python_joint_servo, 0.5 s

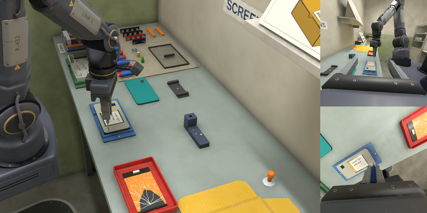R joints -7 6 3 134 -28 47 68, 294 -197 79, 0 0 -100, -61 -79 0, 12. L joints 20 37 2 110 53 89 -147, 371 100 164, -20 -98 0, -98 20 0, 94. Torso joints 498. Base. Camera -14 -908 640, 46 68 -58, 83 -55 1
right.servo_j([-0.119, 0.112, 0.051, 2.338, -0.488, 0.817, 1.185])
right.gripper.move(0.012)
left.servo_j([0.354, 0.653, 0.030, 1.912, 0.924, 1.546, -2.574])
left.gripper.move(0.094)
torso.move(0.498)
base.move(0.000, 0.000, 0.000)

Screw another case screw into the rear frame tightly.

right.servo_j([-0.049, 0.114, 0.123, 2.339, -0.496, 0.818, 0.155])
right.gripper.move(0.000)
